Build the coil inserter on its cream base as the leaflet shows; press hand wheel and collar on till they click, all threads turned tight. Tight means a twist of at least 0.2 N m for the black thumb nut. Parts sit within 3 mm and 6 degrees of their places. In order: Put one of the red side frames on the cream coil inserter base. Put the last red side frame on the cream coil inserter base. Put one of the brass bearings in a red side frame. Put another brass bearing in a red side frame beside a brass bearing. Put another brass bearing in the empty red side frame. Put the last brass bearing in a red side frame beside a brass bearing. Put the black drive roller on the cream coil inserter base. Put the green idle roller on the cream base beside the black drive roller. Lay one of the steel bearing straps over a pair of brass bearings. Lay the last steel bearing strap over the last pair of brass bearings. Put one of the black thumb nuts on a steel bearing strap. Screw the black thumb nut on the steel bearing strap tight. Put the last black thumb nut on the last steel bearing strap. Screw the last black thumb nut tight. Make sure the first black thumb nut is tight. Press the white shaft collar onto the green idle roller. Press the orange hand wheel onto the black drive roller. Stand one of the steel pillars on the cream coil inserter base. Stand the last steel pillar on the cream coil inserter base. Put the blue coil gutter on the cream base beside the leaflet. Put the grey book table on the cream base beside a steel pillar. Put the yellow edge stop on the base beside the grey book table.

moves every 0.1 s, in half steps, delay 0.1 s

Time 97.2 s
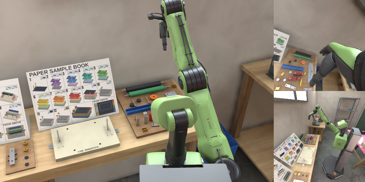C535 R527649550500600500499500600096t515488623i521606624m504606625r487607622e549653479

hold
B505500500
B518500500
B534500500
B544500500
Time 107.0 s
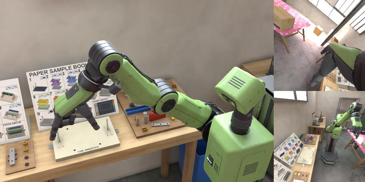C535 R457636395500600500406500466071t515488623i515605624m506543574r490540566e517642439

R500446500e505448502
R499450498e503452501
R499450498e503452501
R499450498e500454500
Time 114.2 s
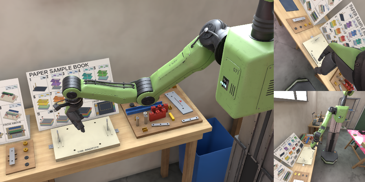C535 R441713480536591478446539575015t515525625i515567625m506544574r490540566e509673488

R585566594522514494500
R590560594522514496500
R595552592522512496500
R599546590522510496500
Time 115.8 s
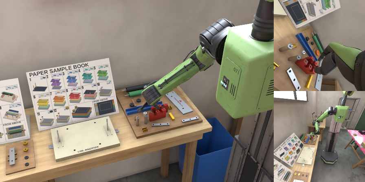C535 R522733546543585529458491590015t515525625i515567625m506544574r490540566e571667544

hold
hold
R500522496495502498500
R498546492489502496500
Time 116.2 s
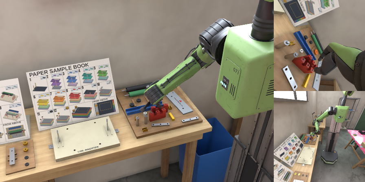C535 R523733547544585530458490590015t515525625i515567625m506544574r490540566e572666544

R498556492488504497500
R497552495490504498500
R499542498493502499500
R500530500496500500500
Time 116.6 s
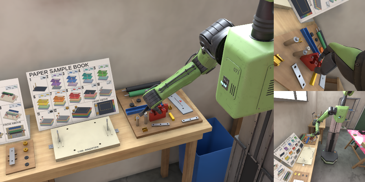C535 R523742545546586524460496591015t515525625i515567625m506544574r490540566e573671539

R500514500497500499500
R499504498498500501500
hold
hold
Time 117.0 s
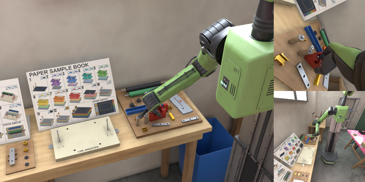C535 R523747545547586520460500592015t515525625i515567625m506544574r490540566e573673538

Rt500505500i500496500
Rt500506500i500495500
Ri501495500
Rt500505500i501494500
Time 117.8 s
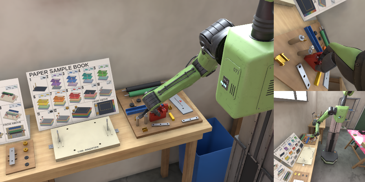C535 R523747545546586520460500592004t515534625i515563626m506544574r490540566e573672538

Rt503525489i506470487
Rt503529487i506470486m500500497r500500497
Rt504530487i506471486m500500497r500500497
Rm500500497r500500497
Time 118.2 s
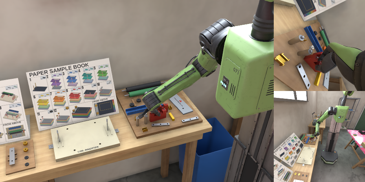C535 R523747545546586520460500592002t515534624i516559625m506544572r490540564e573672538

Rm500500497r500500497
R500494500502500499500m500500497r500501497
R500486500
R499468498504498500500m500500497r500501497
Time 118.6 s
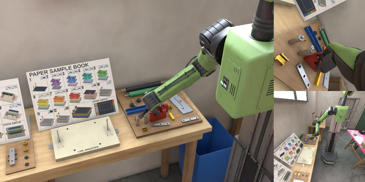C535 R523747545546586520460500592002t515534624i516559625m506544568r490540560e573672538

R493448495507494501500
R471424485509490500500m500500497r500501498
R445410478508486498500
R413420466499476498500
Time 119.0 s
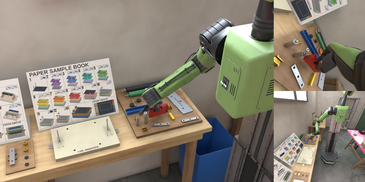C535 R521737544545585526457495590002t516534624i516559625m507544565r490542556e571669541

R392440461492466497500
R384460458486456498500
R386472457486448498500
R392482459486444498500
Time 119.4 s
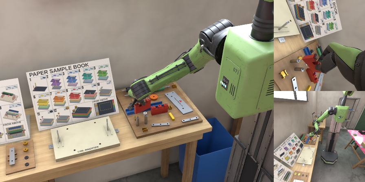C535 R503724538541585532441498581002t516534624i516559625m507544563r490542556e560670540

R396488459488444499500
R399492460492442502500
R398494458495442503500
R392496456497442504500
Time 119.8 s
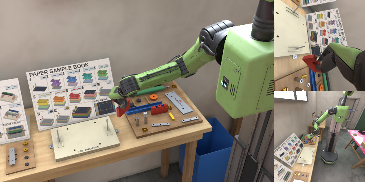C535 R477720529526588539412505547002t516534624i516559625m507544563r490542556e551673536

R387498454500442504500
R380500453503444505500t503530486m500501499r500501500
R376502451504450505500
R375502451504456505500
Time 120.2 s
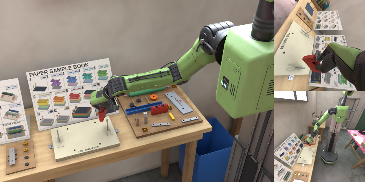C535 R454720521507588546400503509002t516534624i516559625m507544563r490543556e542677527

R375502451505462506500
R376504453504466505500
R380504453502472504500
R396504459502480504500
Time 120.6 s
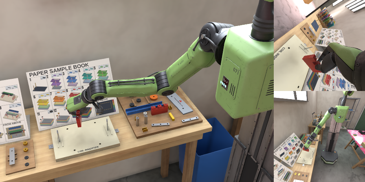C535 R427720512492586550402501481002t516534624i516559625m507545563r490543556e526679510

R415504466501484502500
R440504476499490503500
R457502481498494501500
R480502490
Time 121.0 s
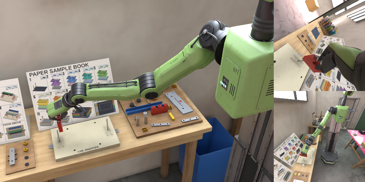C535 R409721506486586549405501470002t516535624i516559625m507545562r490543556e510672498

hold
hold
hold
R503508496501496506500
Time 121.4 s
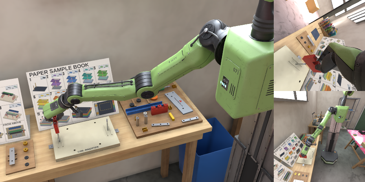C535 R405721504485586548405501468002t516535624i516559625m507545562r490543556e508670496

R504514494502492513500
R505520496501492511500
R502516499t502529487
hold
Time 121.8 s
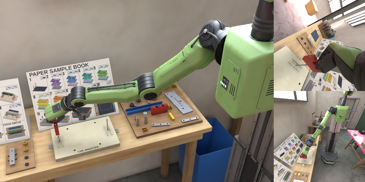C535 R406723503478585548406496465002t516535624i516559625m507545562r490543556e510673497

R499502498
hold
hold
hold
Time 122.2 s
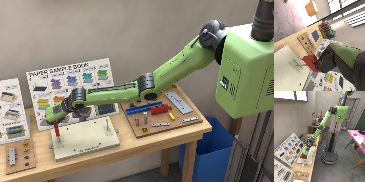C535 R406725503477585548407495464002t515534624i516559625m507545562r490543556e510673496

hold
R502498499499502498500
R503498501499504498500
R500502500497502499500
R500504500
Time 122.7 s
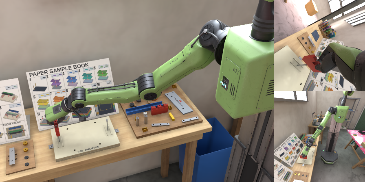C535 R406725504479586547406496466002t515534624i516559625m507545562r490543556e510672496

R500506500
R503508501
R502508499
R502506499
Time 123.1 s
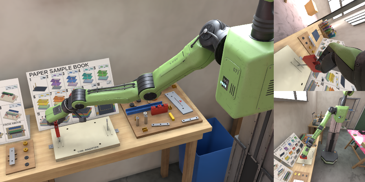C535 R406727504479586547406495466002t515534624i516559625m507545562r490543556e510672496

R500504500
hold
hold
hold
R501488497
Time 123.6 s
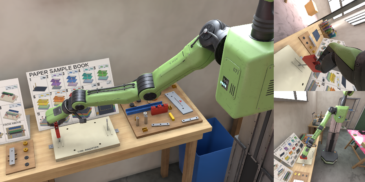C535 R406728504479586547406495466002t515534624i516559625m507545562r490543556e510672496

R501478497500502500500
R502480499
hold
hold
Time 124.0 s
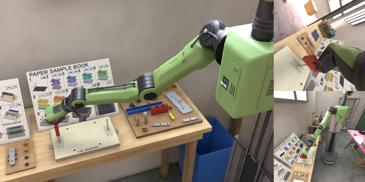C535 R406725503479586547406495466002t515534624i516559625m507545562r490543556e510672496

hold
R500504500
R500516500e499514498
R499532498e499532498
R501548497e499546498
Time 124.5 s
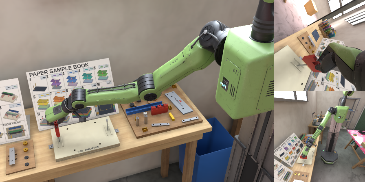C535 R406727504479586547406495466002t515534624i516559625m507545562r490543556e510673496

R500554500e499546498
R500552500e499544498
R502544499e500544500
R502532499e501544502
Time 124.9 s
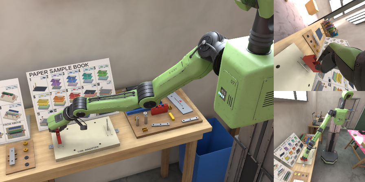C535 R406739504479586547406495466002t515534624i516559625m507545562r490543556e510682496

R502516499e502532504
hold
hold
hold
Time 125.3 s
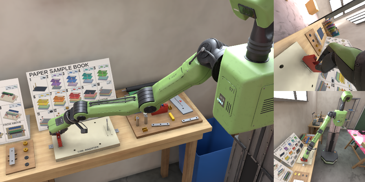C535 R406742504479586547406495466002t515535624i516559625m507545562r490543556e510689496

hold
R502504499
R503508501
R503508501
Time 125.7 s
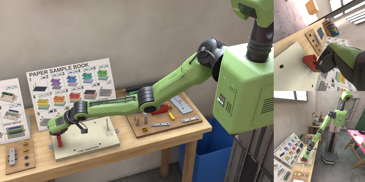C535 R406742503479586547406495466002t515535624i516559625m507545562r490543556e510689496

hold
R504502498502498499500
R502500499503496501500
R501500497503496501500
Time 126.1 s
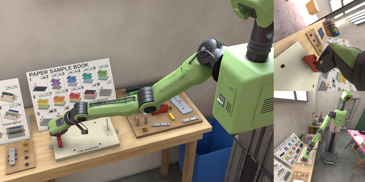C535 R406743503478586547406495465002t515535624i516559625m507545562r490543556e510689496

R499500498
R497500499497502499500
R499498503495506498500
R502498504494510496500
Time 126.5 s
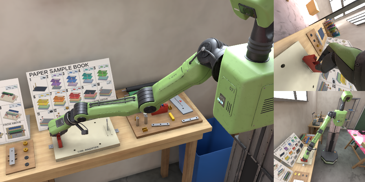C535 R406744503479586547406495466002t515535624i516559625m507545562r490543556e510689496

R503498505495508498500
R502498504497506499500
R501498502
R500500500502498499500
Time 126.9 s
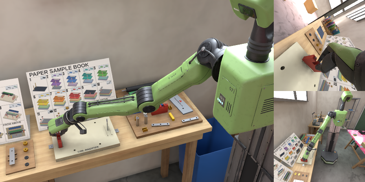C535 R406744504482588545405495470002t515535624i516559625m507545562r490543556e509688496

R499500498504494500500
R501500497508490503500
R505500496509488505500
R505502497504494503500
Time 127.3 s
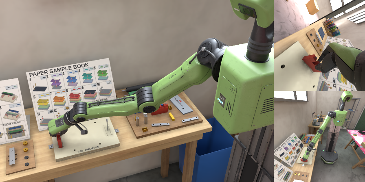C535 R406744503479586547406496465002t515535624i516559625m507545562r490543556e509688495

R503502501500502500500
R501502502496506497500
R501502502496506497500
hold
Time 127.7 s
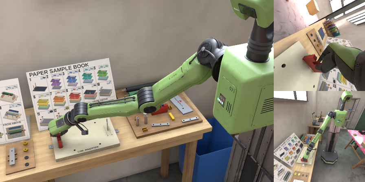C535 R406744504479586547406496466002t515535624i516559625m507545562r490543556e510689496

hold
R500502500500500500500t501522491i504477490
Rt500508498i501492498
Rt500499500i499501500
Rt499498500i498502500
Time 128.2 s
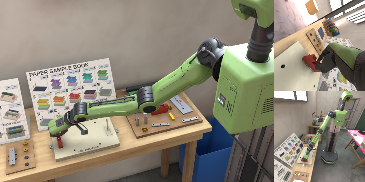C535 R406744504479586546406495467003t516534624i517560626m507545562r490543556e509688495

Rt500497500i499503500
Rt500496500i499503500
Rt500495500i499505499m500499505r500498504
Ri500503499m500499504r500499505
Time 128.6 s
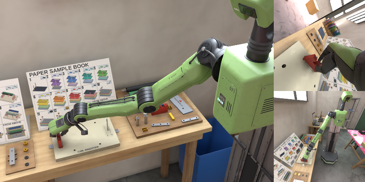C535 R406745504480586546406496466009t515530624i515564626m507545563r490543556e509688495

Rm500499507r500499505
Rr500499505
R500496500m500501504r500499505
R500476500m500500502r500499504
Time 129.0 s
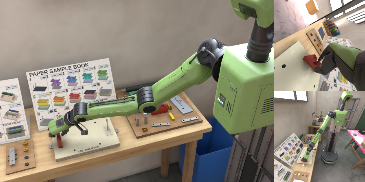C535 R406745504479586546406496466012t515527624i515567625m507544570r490541563e509688495

R500456500503502501500m499500502
R502442499503502501500m499500502
R502442499503502501500m500500502
R500460500m500500502
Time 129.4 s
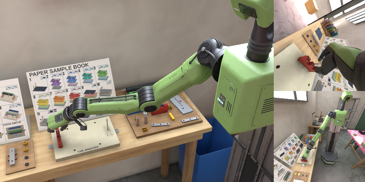C535 R406735504479586548406495467013t515527624i515567625m506544572r490540566e510689497

hold
hold
hold
Rt500499501i500502501m500500501
Rt500491502i500511503m499501512
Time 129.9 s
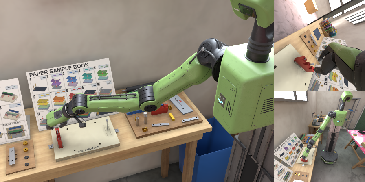C535 R406732504479585548405495468013t515527624i515567625m506544574r490540566e511689498

Rt500477502i501521502m499513534
Rt500468499i505529499m498544547
Rt500471497i504526497m500557536
Ri507517497m501542515
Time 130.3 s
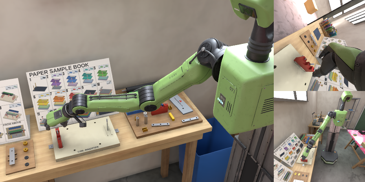C535 R406732504479585548405495468053t515506626i517589628m505558611r490540566e511689498

Rm502524501
hold
hold
hold
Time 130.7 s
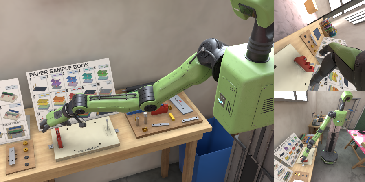C535 R406732504479585548405495468096t515489623i524606624m506605625r490540566e511689498

R502496499
R502484499e500486500
R500468500e500466500
R500452500e498452501
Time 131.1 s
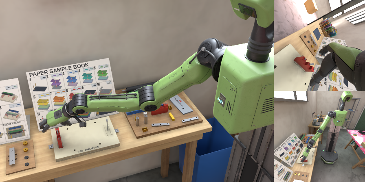C535 R406731504480585548405496468096t515488623i524606624m506606625r490540566e511688498

R500444500e498452501
R500444500e499454503
R500448500e498456501
R500454500e500456500
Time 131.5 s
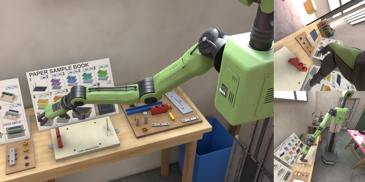C535 R406720504479585548405495468096t515488623i524606624m506606625r490540566e511678498

R500456500e500456500
R500460500e500456500
R500472500e499462498
hold
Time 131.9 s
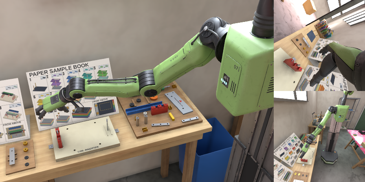C535 R406711504479585548405495468096t515488623i524606624m506606625r490540566e511669498

hold
hold
hold
hold
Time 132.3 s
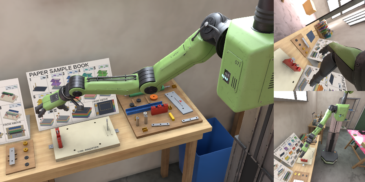C535 R406710504479585548405495468096t515488623i524606624m506606625r490540566e511666498

R524516513494512496500t500511501i500494501m500493500
R549534528486526494500t500516501i500489501m500488500
R574552544480540490500t500514500i500487500m500488500
R587556552478548491500t500512500i500489500m500488500
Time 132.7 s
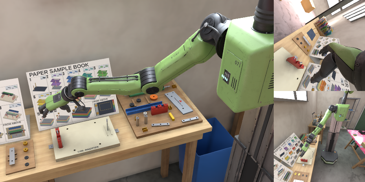C535 R411713506485588546403496476085t515498624i524599626m506599625r490540566e513668500

R595556554478554491500t500514500i500488500m500488500
R598552553479556492500t500514500i500488500m500488500
R600544552482558495500t500512500i500488500m500488500
R600538552486558498500t500510500i500488500m500488500
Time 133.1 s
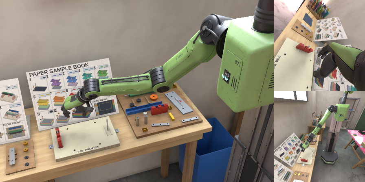C535 R430725516505594532401501513053t515515624i524583625m506584625r490540566e525672510

R598532553488560499500t500507500i500489500m500488500
R599528550492560502500t501504499i499496499m500497499r500500499
R599520550495558504500t501500500i500497500m500498500r501500500
R599514548499558507500t500504499i500497499m500497499r500500499
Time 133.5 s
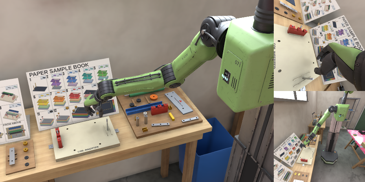C535 R452732526516597519415504552030t515525624i524570625m506570625r490540566e537674520

R596508547500558509500t501516496i499491498m500490498r500500498
R595502545503556512500t500501500i500499500m500499500r500500501
R589498542506552513500t501509498i499495500m500496499r500500499
R578494538508546512500t499492502i501504501m500503501r500500501
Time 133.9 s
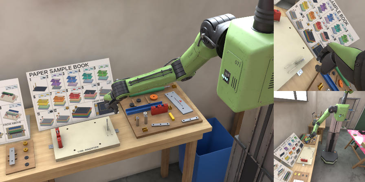C535 R472734536516598512442499582015t516534622i523564624m506565624r490540565e549671530

R563492530507538510500m500502501r500500501
R548492521506528508500t499492502
R526496512504516505500
hold
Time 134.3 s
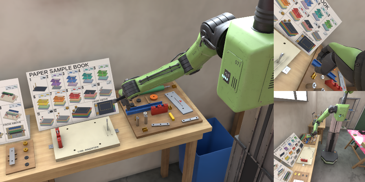C535 R486733542512598513467491594025t515527624i524568625m506568625r490540566e557668536

R500500500
hold
hold
hold
